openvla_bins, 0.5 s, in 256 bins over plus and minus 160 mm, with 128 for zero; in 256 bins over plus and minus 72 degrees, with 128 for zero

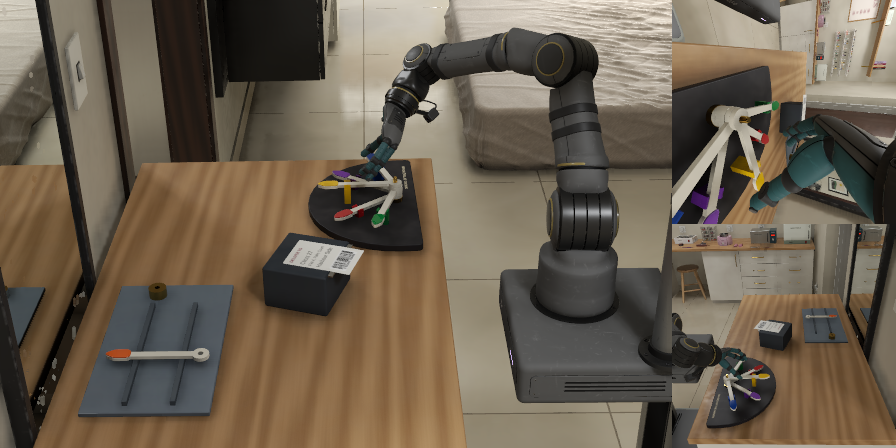R 57 -113 2010, -64 68 36, 2 48 -88, 80, tips 13 -9 104, 19 88 105, 4 80 106. Base. Camera 1852, -3 -86 -50

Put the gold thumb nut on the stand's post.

128 118 122 128 128 128 255 128 128 128 128 128 128 128 132 128 128 128 128
